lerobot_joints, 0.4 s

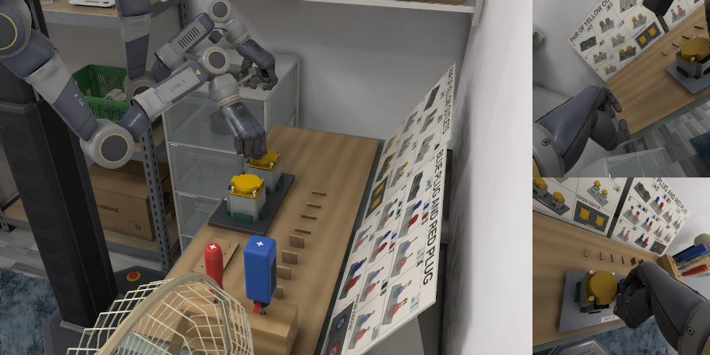R joints -39 31 -19 77 -28 -102 79, 440 72 116, 0 0 -100, 86 -50 0, 0, tips 17 35 106, 19 55 108, 6 44 70, -10 41 63, -21 40 57. L joints 45 2 -7 124 22 -94 -29, 369 331 173, 0 0 -100, -100 0 0, 6, tips 18 -32 107, 18 -62 108, 6 -44 74, -10 -40 66, -22 -39 59. Torso joints 665. Base. Camera 817 -887 743, -28 78 -55, 95 33 -1
{"right_j1.pos": -39.1, "right_j2.pos": 30.5, "right_j3.pos": -19.5, "right_j4.pos": 77.1, "right_j5.pos": -27.7, "right_j6.pos": -102.2, "right_j7.pos": 79.5, "right_grip.pos": 0, "right_thumb_x.pos": 17.3, "right_thumb_y.pos": 35.4, "right_thumb_z.pos": 106.3, "right_index_x.pos": 18.7, "right_index_y.pos": 54.5, "right_index_z.pos": 108.2, "right_middle_x.pos": 6.0, "right_middle_y.pos": 43.8, "right_middle_z.pos": 70.3, "right_ring_x.pos": -10.1, "right_ring_y.pos": 40.9, "right_ring_z.pos": 62.7, "right_little_x.pos": -21.1, "right_little_y.pos": 39.7, "right_little_z.pos": 56.7, "left_j1.pos": 45.0, "left_j2.pos": 1.6, "left_j3.pos": -7.4, "left_j4.pos": 124.0, "left_j5.pos": 21.8, "left_j6.pos": -94.5, "left_j7.pos": -29.5, "left_grip.pos": 7, "left_thumb_x.pos": 17.7, "left_thumb_y.pos": -31.7, "left_thumb_z.pos": 106.7, "left_index_x.pos": 18.0, "left_index_y.pos": -62.3, "left_index_z.pos": 107.9, "left_middle_x.pos": 6.2, "left_middle_y.pos": -43.8, "left_middle_z.pos": 74.0, "left_ring_x.pos": -9.9, "left_ring_y.pos": -40.4, "left_ring_z.pos": 66.2, "left_little_x.pos": -21.7, "left_little_y.pos": -39.4, "left_little_z.pos": 59.1, "t1.pos": 665.5, "forward.pos": 0.0, "left.pos": 0.0, "turn_left.pos": 0.0}

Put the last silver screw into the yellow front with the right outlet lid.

{"right_j1.pos": -40.3, "right_j2.pos": 31.2, "right_j3.pos": -20.9, "right_j4.pos": 74.3, "right_j5.pos": -30.2, "right_j6.pos": -102.9, "right_j7.pos": 80.5, "right_grip.pos": 0, "right_thumb_x.pos": 17.3, "right_thumb_y.pos": 36.3, "right_thumb_z.pos": 106.1, "right_index_x.pos": 18.8, "right_index_y.pos": 53.0, "right_index_z.pos": 106.9, "right_middle_x.pos": 5.9, "right_middle_y.pos": 43.9, "right_middle_z.pos": 70.2, "right_ring_x.pos": -10.2, "right_ring_y.pos": 41.1, "right_ring_z.pos": 62.6, "right_little_x.pos": -21.4, "right_little_y.pos": 39.7, "right_little_z.pos": 57.3, "left_j1.pos": 45.0, "left_j2.pos": 1.6, "left_j3.pos": -7.4, "left_j4.pos": 124.0, "left_j5.pos": 21.8, "left_j6.pos": -94.5, "left_j7.pos": -29.5, "left_grip.pos": 7, "left_thumb_x.pos": 17.6, "left_thumb_y.pos": -31.7, "left_thumb_z.pos": 106.7, "left_index_x.pos": 18.0, "left_index_y.pos": -62.2, "left_index_z.pos": 107.8, "left_middle_x.pos": 6.1, "left_middle_y.pos": -44.0, "left_middle_z.pos": 74.2, "left_ring_x.pos": -9.9, "left_ring_y.pos": -40.5, "left_ring_z.pos": 66.4, "left_little_x.pos": -21.7, "left_little_y.pos": -39.4, "left_little_z.pos": 58.7, "t1.pos": 665.5, "forward.pos": 0.0, "left.pos": 0.1, "turn_left.pos": 0.0}
